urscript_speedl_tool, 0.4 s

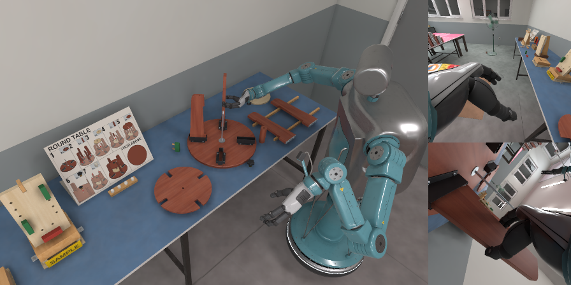R 75 1040 1400, -100 -3 6, -6 -9 -99, 60, tips 16 9 124, 21 84 125, 4 84 125. L 189 839 574, -61 74 27, 40 0 92, 83, tips 15 2 125, 22 -96 125, 4 -96 126. Base. Camera 1216, 1 70 72, 100 -2 0

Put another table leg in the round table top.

speedl(in_tool([0.018, 0.016, -0.002, 0.00, 0.01, -0.12]), a=5) # right
rq_move(134) # right
set_thumb([0.000, 0.000, 0.000]) # right
set_index([0.000, 0.000, 0.000]) # right
set_middle([0.000, 0.000, 0.000]) # right
speedl(in_tool([0.000, 0.000, 0.000, 0.00, 0.00, 0.00]), a=5) # left
rq_move(33) # left
set_thumb([0.000, 0.000, 0.000]) # left
set_index([0.000, 0.000, 0.000]) # left
set_middle([0.000, 0.000, 0.000]) # left
set_base([0.000, 0.000, 0.000])
